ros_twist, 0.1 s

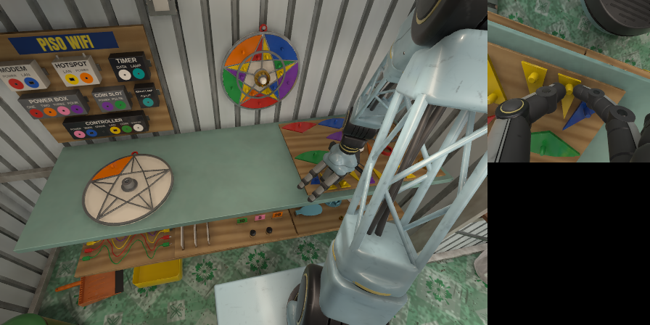R 457 -233 38, 0 0 -100, -28 96 0, 9, tips 0 -16 176, 30 124 157, 0 16 178, -30 124 157. Base. Camera 17 188 723, 65 -13 -75, -19 -98 0

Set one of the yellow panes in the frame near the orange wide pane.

twist: {linear: {x: 0.000, y: 0.000, z: 0.000}, angular: {x: 0.00, y: 0.00, z: 0.00}}
gripper: {position: 0.000}
thumb: {thumb_x: 0.000, thumb_y: 0.046, thumb_z: -0.021}
index: {index_x: 0.000, index_y: -0.029, index_z: 0.023}
middle: {middle_x: 0.000, middle_y: -0.073, middle_z: -0.036}
ring: {ring_x: 0.000, ring_y: -0.029, ring_z: 0.023}
cmd_vel: {linear: {x: 0.000, y: 0.000}, angular: {z: 0.00}}
